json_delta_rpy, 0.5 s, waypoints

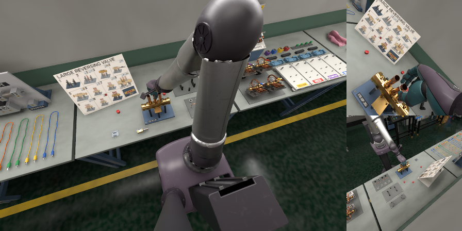R 468 109 206, 4 1 -100, 95 32 4, 21, tips 15 29 124, 21 65 125, 4 65 125, -13 59 121, -28 61 109. Base. Camera 2 135 822, 44 -14 -89, -30 -95 0

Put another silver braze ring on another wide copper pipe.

{"arm": {"position": {"x": 0.1, "y": 0.4, "z": -51.4}, "rotation": {"roll": -0.1, "pitch": -0.7, "yaw": -0.5}, "grip": 0.18, "thumb": {"thumb_x": 0.4, "thumb_y": 2.9, "thumb_z": -0.6}, "index": {"index_x": -0.3, "index_y": -2.2, "index_z": -0.2}, "middle": {"middle_x": 0.1, "middle_y": -1.1, "middle_z": -0.1}, "ring": {"ring_x": 0.0, "ring_y": -0.1, "ring_z": 0.0}, "little": {"little_x": 0.1, "little_y": 0.5, "little_z": 0.0}}, "base": {"forward": 0.0, "left": 0.1, "turn_left": 0.1}}
